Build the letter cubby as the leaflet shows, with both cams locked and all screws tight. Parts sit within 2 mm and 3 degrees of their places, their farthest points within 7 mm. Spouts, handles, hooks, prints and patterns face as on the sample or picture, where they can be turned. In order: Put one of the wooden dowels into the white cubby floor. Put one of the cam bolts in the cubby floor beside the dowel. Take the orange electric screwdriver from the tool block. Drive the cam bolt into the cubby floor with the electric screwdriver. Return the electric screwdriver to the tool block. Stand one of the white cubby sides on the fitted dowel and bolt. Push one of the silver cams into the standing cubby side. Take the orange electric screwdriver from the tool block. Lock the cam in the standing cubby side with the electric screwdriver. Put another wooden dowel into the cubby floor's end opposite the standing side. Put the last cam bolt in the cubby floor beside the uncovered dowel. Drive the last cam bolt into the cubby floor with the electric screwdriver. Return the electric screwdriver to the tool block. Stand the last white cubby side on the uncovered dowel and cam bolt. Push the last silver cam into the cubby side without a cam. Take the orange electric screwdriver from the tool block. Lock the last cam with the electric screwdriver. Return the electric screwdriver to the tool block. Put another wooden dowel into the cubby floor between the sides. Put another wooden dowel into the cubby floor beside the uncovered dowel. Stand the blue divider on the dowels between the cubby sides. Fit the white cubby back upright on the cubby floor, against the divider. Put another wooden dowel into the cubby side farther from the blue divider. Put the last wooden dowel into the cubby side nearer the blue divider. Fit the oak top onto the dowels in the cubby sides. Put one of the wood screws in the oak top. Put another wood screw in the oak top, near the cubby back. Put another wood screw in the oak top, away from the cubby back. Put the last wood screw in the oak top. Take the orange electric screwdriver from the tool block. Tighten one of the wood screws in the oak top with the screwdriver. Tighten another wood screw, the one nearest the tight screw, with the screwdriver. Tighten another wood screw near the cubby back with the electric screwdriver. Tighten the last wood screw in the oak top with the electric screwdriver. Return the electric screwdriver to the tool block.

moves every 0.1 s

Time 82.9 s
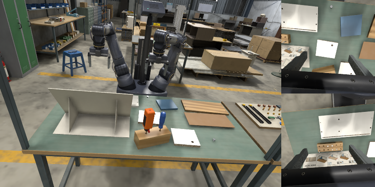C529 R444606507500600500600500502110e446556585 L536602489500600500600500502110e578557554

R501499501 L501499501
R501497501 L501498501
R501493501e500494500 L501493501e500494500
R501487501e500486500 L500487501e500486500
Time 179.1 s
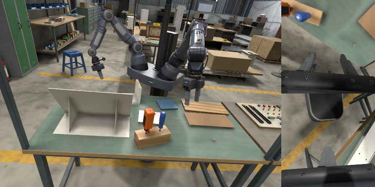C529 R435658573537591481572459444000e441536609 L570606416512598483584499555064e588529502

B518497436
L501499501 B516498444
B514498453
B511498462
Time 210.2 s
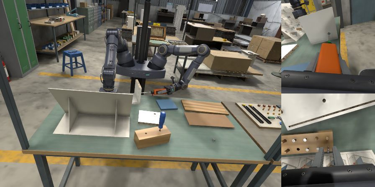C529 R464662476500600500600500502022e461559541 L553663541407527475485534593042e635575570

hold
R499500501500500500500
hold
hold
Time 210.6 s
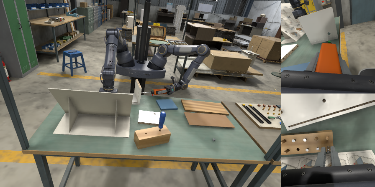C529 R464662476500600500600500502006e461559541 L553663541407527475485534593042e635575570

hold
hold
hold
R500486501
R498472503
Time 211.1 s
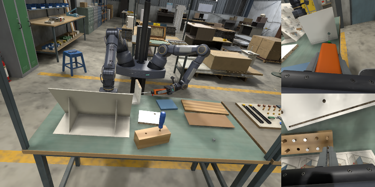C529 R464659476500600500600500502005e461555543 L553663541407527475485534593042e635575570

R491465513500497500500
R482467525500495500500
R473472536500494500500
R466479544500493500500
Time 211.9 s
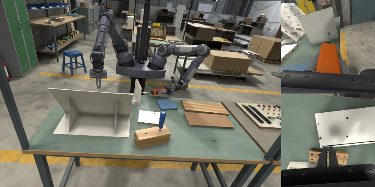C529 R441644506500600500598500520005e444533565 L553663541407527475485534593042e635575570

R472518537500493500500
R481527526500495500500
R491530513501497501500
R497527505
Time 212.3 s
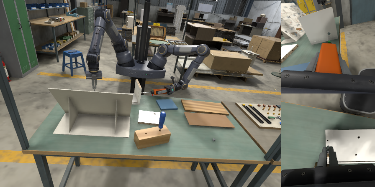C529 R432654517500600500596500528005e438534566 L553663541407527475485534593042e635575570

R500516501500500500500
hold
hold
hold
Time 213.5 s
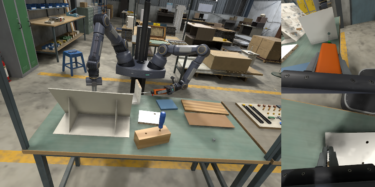C529 R432664517500600500596500527005e438541560 L553663541407527475485534593042e635575570

R500504501499507500500
R500504501500515500500
R500504501500524500500
R500504501500531500500
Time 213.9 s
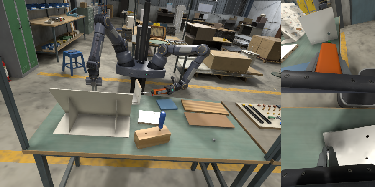C529 R432664517500600500600500507005e440540559 L553663541407527475485534593042e635575570

R500504501500537500500
R500504501500543500500
R500504501500545500500
R500504502500544499500
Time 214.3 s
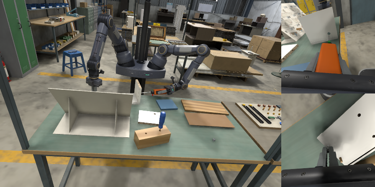C529 R432665516499600500587501450005e446540557 L553663541407527475485534593042e635575570

R501504502499540499500
R501504501500534500500
R501504501500526500500e514504492
R501504501500519500500
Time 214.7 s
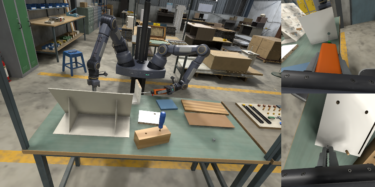C529 R432665517499600500552500415005e451540555 L553663541407527475485534593042e635575570

R501504501500511499500
hold
hold
R501501501 L498488500494501493500
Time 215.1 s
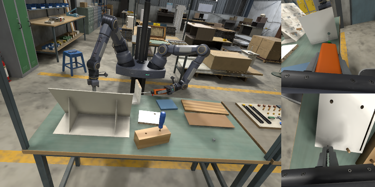C529 R432665517500600500544501410005e453541554 L553663541407528475486535593042e635572571

R501500501499500500511 L497478499488504486500
R500499501 L496469499484506481500
R500497501 L495466499483508479500
R501487501 L495464499482509478500
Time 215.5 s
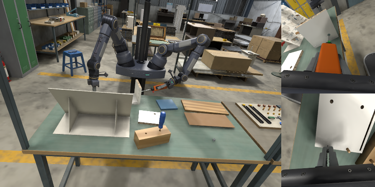C529 R432665517499600500544500410005e453540555 L552652540415546475504554584042e630554575

R505475500500501499495 L495464498483511478500
R518468497 L495464498484512478500
R533467493500500500500 L495465498485513479500
R545468490 L495465497485514479500
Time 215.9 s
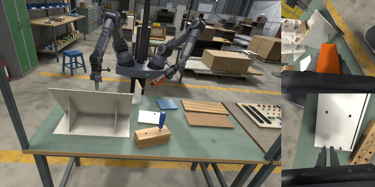C529 R439652515500600500543500410002e459532561 L550636539430567475538565566042e614530586

R552471489 L494465497486515478500
R555474489501499500500 L493464497488516478500
R555477489501497498500 L493465497489516478500
R558480489504490493500 L492465497490518478500
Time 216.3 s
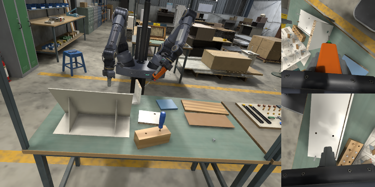C529 R466640510502600501547500412000e473527566 L547620537453585476576553538042e597515604

R559482490506482488500 L491465496492518479500
R560484490507478485500 L490466495493518478500
R563485490506478483500 L489465494493520477500
R562487490505479482500 L487467494495520478500
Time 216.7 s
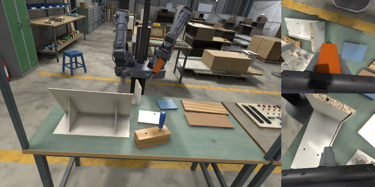C529 R490634506518597513569497428000e473531562 L543607535473594478595530512042e594514607

R563490490504479482500 L485469494497520479500
R562495490502479482500 L484477493498517482500
R562499490501480481500 L484484493499514485500
R562505489500480479500 L489492497500509491500
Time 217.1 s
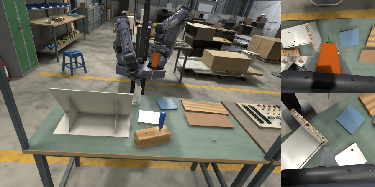C529 R517631502537589527585479452000e476541552 L537597531495598480599502487042e588514599

R560513490499481479500
R553526492498482478500
R542536494498484479500
R526540496498487481500 L499498501
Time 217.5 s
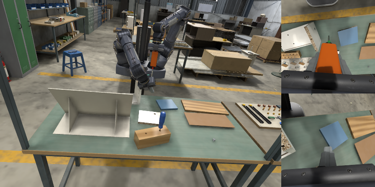C529 R540641498554574539584451477000e480563540 L536596531497598480599500484042e587514598

R512535499497491485500
R504521501498495491500
hold
hold
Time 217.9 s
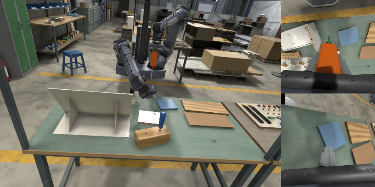C529 R544651498561567543578439485000e480575536 L536596531497598480599500484042e587514598

hold
L500499501
B501495500
B502487500
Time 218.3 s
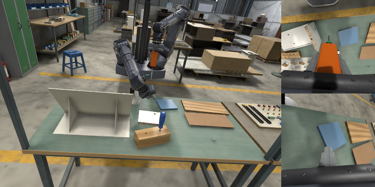C529 R543651498560567543578439485000e479575536 L535596531496598480599500484042e586514598

B503476500
B505467500
B506458501
B507452501
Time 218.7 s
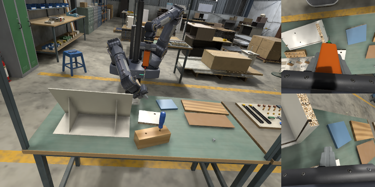C529 R527651495560567543578439485000e466575534 L519596528497598480599500484042e573514596

B508445501
B509439500
B509435500
B510433500
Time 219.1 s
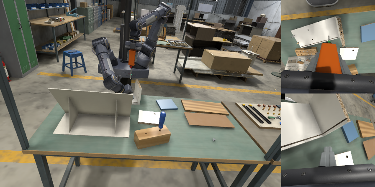C529 R497651491560567543578439485000e433575529 L489596523497598480599500484042e540514591

B510432501
B510434501
B509435500
B509436500
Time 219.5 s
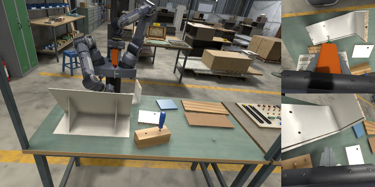C529 R472651487560567543578439485000e412575526 L464596520497598480599500484042e519514588

B508441500
B508448500
B507454500
B505463501
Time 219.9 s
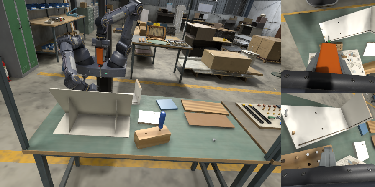C529 R449651483561567543578439485000e388575522 L441596516497598480599500484042e495514584

B504471501
B503481500
B501491500
hold
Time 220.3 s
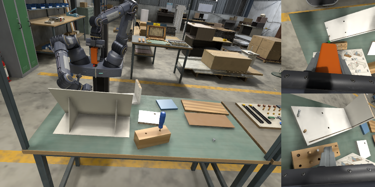C529 R443651482560567543578439485000e379575520 L435596515497598480599500484042e486514583

hold
hold
hold
hold
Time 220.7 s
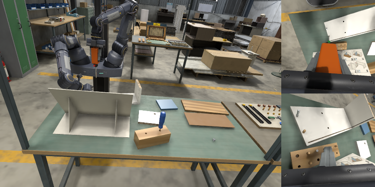C529 R443651482560567544578439485000e379575520 L435596515497598480599500484042e486514583

hold
hold
R498504510 L495514501
R495509520 L491531501
R493516525 L491542502
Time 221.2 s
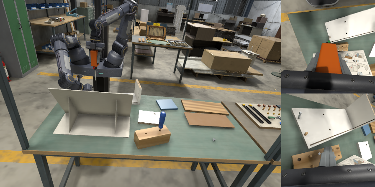C529 R442653486560567544578439485000e377572521 L433603515497598480599500484042e484514579

R493520527 L493544502
R494517526 L496538502
R495511521 L499527501
R497505512 L500513502
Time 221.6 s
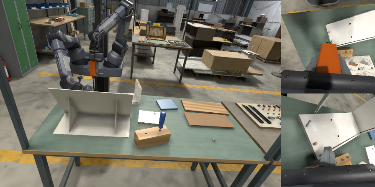C529 R440660496560567543578439485000e373569521 L431620515497598480599500484042e479516571

R499501505500499500500
hold
hold
R500499501
hold
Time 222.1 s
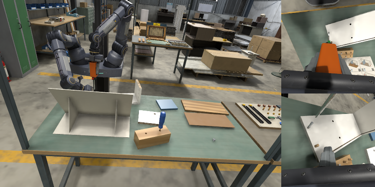C529 R439661497560567544578439486000e373569521 L432621515497598480599500484042e479516571

hold
L500498501
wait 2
R500507501 L499504501499500500500
R500515501 L499509500
R500516500499501500500 L500509500
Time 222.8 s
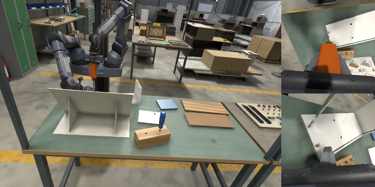C529 R439664497560567544578439486000e374571521 L432623515497598479599500484042e478517570

R500513501 L500506501
R500510501 L500505502
R500509501 L499505502
R500507501500500500500 L499505501
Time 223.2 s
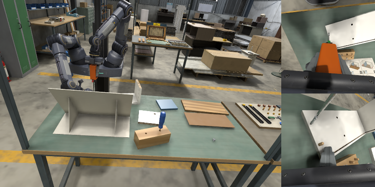C529 R439668497561567543578439486000e374574520 L431626515497598479599500484042e476517568

L500505500
hold
hold
L501502501
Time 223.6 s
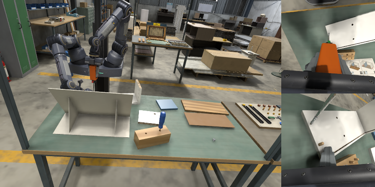C529 R439668497561566544577438486000e374575520 L431627515497598479599500485042e476518567

L501504501
L501508501
L501511501
L501512502
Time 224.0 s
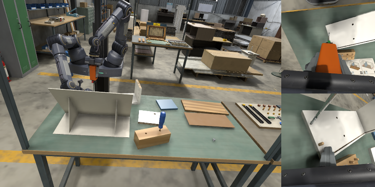C529 R439668497561566544577438486000e374575520 L431627515497598478599500485042e475518567

L501513502
L501514501
hold
L501514501
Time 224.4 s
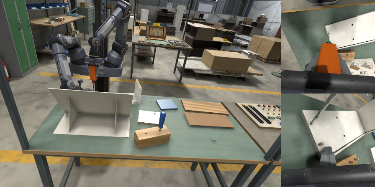C529 R439668497561566543577438486000e374575520 L431627515498598479599499485042e475518567

L501514501
L501514501
L501514500
L501514500
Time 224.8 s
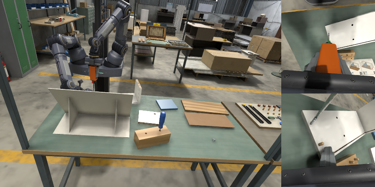C529 R439668497561566543577438486000e374575520 L431628515498598479599499485042e475518566

L501514500
L501515501
hold
hold
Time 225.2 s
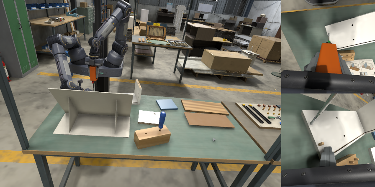C529 R439668497561566543577438486000e374575520 L431629515498598479599499485042e475518566

L500515500
hold
hold
hold
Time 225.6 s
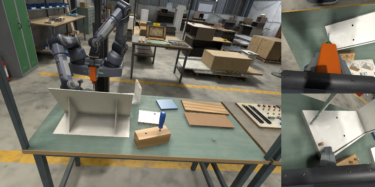C529 R439668497561566543577438486000e374575520 L431629515498598479599499486042e474518566

hold
hold
hold
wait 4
L501511501
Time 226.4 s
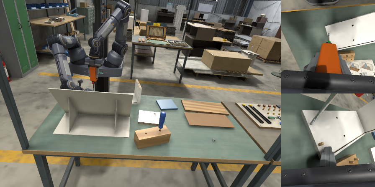C529 R439668497561566543577438486000e374575520 L431629515498598479599499486042e474518566

L501506501
L500500501
L500499501
hold
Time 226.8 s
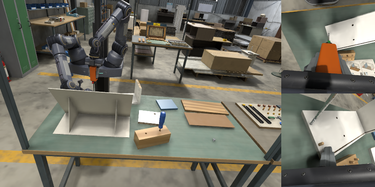C529 R439668497561566544577438485000e374575520 L431629515497598479599500485042e475518566

hold
hold
R500503501 L500489501
R500499501 L502478501
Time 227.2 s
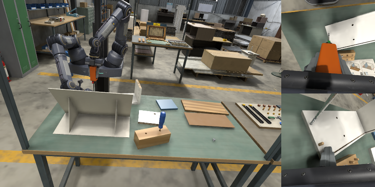C529 R439668497561566544577438485000e374575520 L431627515497598479599500484042e476518567

R500498501 L513470500500496501500
R500497501 L526468499500492500500
R500488501 L539469498501490500500
R497477502499500501500 L549472497501490500500
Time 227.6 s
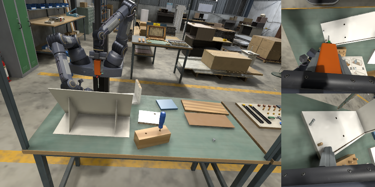C529 R439665497561567543578439486000e373572520 L442615514498598480600500494042e485515578

R486471504497500504500 L553475497501489500500
R472470506495500507500 L554477497501488500500
R458472508494500509500 L555480496500489500500
R449475510493500511500 L556482496500489499500
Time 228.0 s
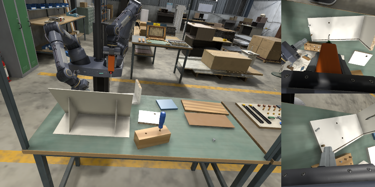C529 R429653499554575538583445489000e368555527 L466605513501598481599501510042e493514590

R445478512493500511500 L556483496500489499500
R443480512493500511500 L556484496500489499500
R443483511493499511500 L556486497500489500500
R442484511493499511500 L557488496500488500500
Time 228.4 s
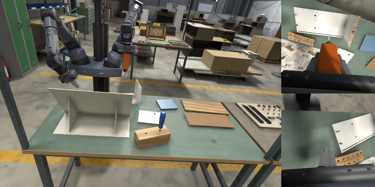C529 R404644503541586529591458495000e360538538 L490598512504598482596501526042e496514596

R441485512493500511500 L559489496500488499500
R443486512493500511500e491475529 L557491496500489499500
R441486512492500512500 L557493496500489499500
R441487512492499512500 L559495496500489499500
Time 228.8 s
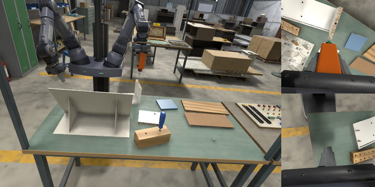C529 R379638507527595518596473499000e354527552 L516595510508598483590500543042e497515594

R441488512493499511500 L558497496499489499500
R440489511493500511500 L558499496499489499500
R440491511493500511500 L557503496499489499500
R441493511493500511500 L558507496499489499500
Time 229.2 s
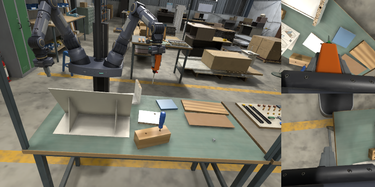C529 R353633511511599507599489501000e348521564 L541595508511598484582500557042e500517585

R450495510494500510500 L557512496499489499500
R461497508495500508500 L554516497499489499500
R479499505 L543517498499491500500
R492500503 L533516498499493500500
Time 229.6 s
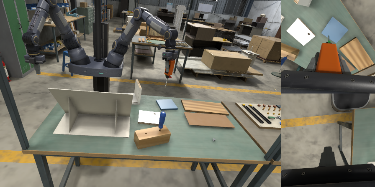C529 R337632514501600500600499501000e345519570 L566603507513598485571501570042e508526572

L517509499499496499500
L504501500
hold
hold
